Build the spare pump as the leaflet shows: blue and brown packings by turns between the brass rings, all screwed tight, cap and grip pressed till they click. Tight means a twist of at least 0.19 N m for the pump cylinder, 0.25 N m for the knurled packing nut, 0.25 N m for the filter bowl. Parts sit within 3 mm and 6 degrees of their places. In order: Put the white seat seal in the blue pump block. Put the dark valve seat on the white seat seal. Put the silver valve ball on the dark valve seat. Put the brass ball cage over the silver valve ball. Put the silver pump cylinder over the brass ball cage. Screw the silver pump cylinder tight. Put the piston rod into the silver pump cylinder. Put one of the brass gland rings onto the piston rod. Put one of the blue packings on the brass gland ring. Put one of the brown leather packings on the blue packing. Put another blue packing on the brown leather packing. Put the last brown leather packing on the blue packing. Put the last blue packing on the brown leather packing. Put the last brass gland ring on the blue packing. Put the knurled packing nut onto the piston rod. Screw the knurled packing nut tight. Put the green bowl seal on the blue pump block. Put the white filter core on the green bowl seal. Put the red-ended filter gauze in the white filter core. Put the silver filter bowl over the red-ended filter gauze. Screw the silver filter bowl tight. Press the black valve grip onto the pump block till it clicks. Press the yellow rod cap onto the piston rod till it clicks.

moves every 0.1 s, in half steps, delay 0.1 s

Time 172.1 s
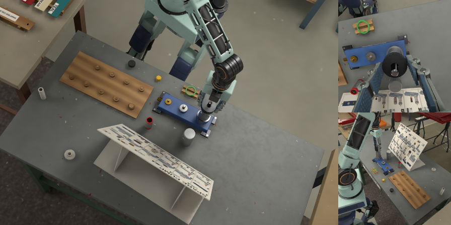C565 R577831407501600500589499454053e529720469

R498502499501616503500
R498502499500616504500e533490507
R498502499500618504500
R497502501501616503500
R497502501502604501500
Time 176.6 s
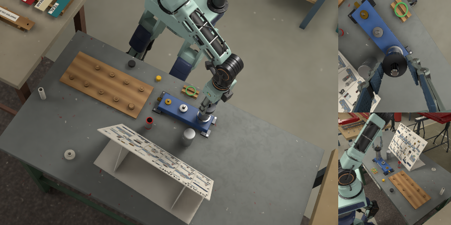C565 R577831407501600500583499556053e519726464

R500502500498616503500
R500502500498618503500
R500502500498618503500
R500502500501618503500e537484512
R500502500501616503500
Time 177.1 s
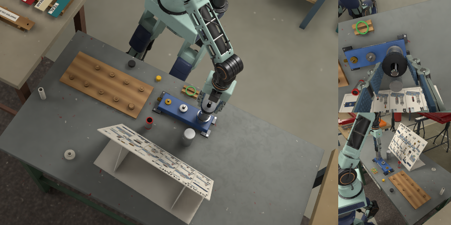C565 R577831406501600500587499451053e530719469

R500502500501616503500
R500502500501616503500
R500502500501616503500e531494506
R500502500501616503500
R501502498501608503500
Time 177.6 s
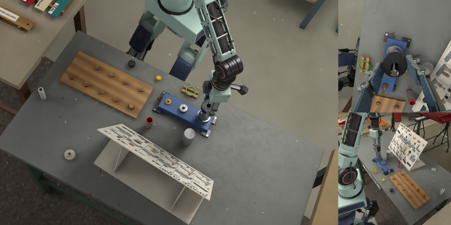C565 R577831406500600500484500401053e541715473

R501502498500588500500
R500502500500552500500
R500502500500518500500
hold
hold
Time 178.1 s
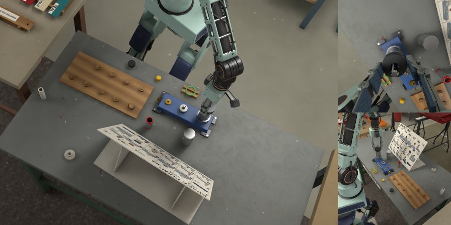C565 R576831406500600500436500423053e544714474

R501502498500498500514
R501502498500498500511
hold
hold
R500500500500482500500
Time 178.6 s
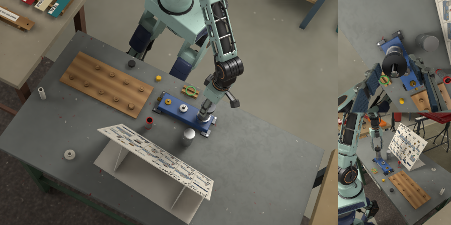C565 R577832406500600500436500423064e544715474

R500500500500448500500
R499500502500416500500e475506491
R499500502500396500500
R500500500501384498500
R500500500503384499500
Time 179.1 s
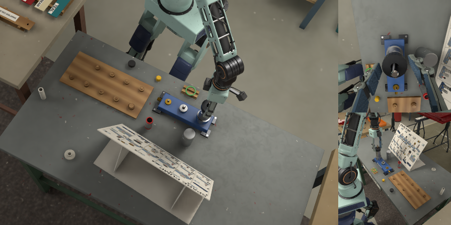C565 R577832406500600500499500400064e538716472

R500500500502384501500e465516485
R500502500501382498500
R498500499501384498500
R500500500501384498500
R502500501502382501500e461522483
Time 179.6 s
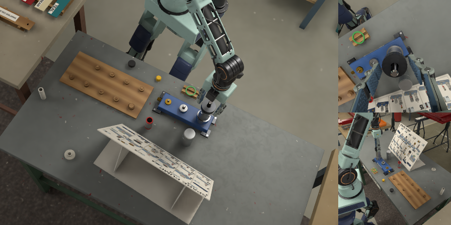C565 R577832406500600500583500445064e530719469

R500500500502382501500
R498500499501386498500
R500500500501382498500e460528482
R499502502502382501500
R500502500502384501500
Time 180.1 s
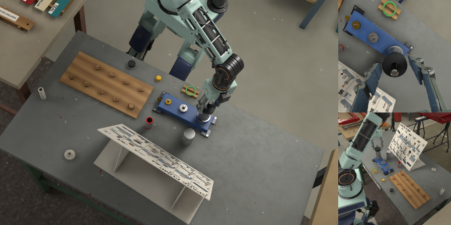C565 R577831407500600500586500551064e520726464

R502500501503382499500e463538479
R500500500501384498500
R498500499501392498500
R500500500502406501500e477534485
R503500499500432500480
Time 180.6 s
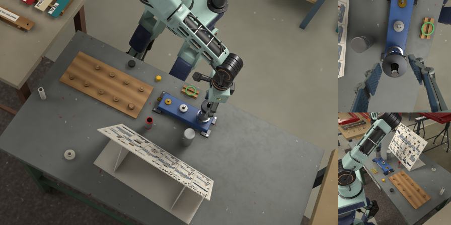C565 R577832407500600500487500599064e510737459

R501502498500468500500
hold
hold
hold
hold
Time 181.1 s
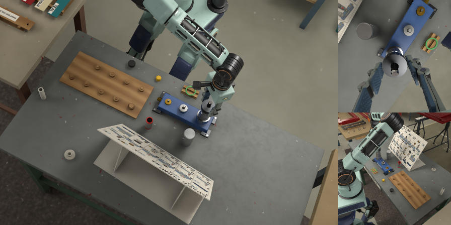C565 R577832407500600500465500594053e509738458

R500500500500520500500
R500500500500556500500
R500502500500588500500e521472512
R502502501499606502500
R502502501499616502500e532464516
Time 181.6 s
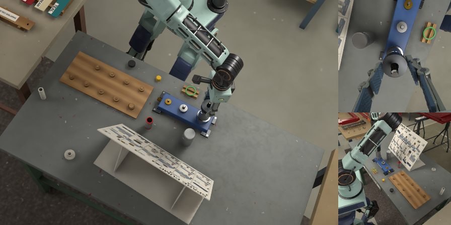C565 R577832407500600500502500600053e511735460

R500502500497618501500
R500502500497618501500e535468520
R501502498498618503500
R501502498498616503500
R500502500498618503500e540470518
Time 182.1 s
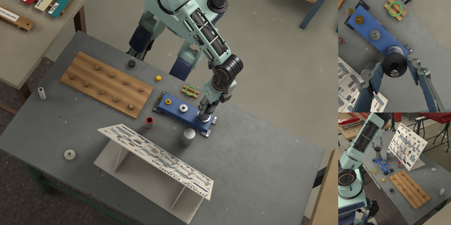C565 R577832407501600501590499544053e520726464

R500502500498618503500
R501502498498616503500
R501502498498616503500e539482513
R500502500500618504500
R500502500501616503500
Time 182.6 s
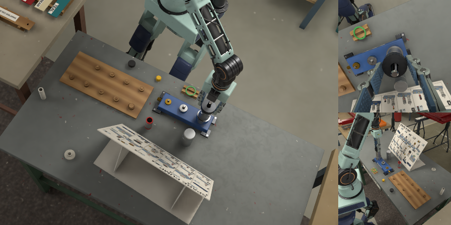C565 R577832407501600500579499439053e531719469

R500502500501616503500
R500502500501616503500e531492506
R500502500501618503500
R500502500501610503500
R500502500502598501500
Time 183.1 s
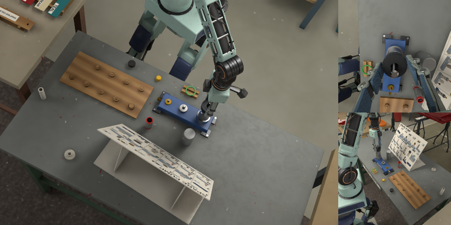C565 R577832406500600500480500402053e540715473

R500502500500572500500
R500502500500538500500
hold
R500500500
hold
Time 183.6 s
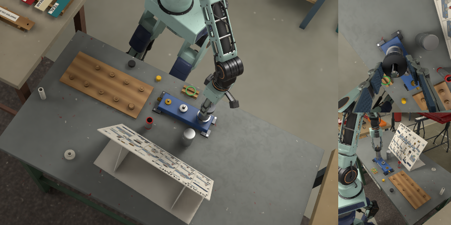C565 R577832406500600500433500425052e544715474

R500500500500506500490
R500500500500520500500
R500500500500524500500
R500500500500516500500
hold
hold
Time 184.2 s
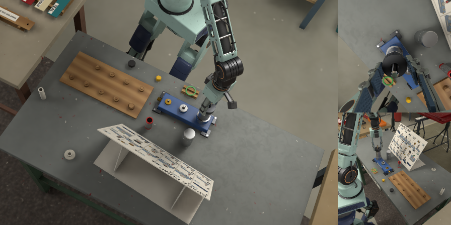C565 R577832406500600500427500432052e545714474

hold
hold
R500500500500506500514
R500500500500506500511
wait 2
R500492500
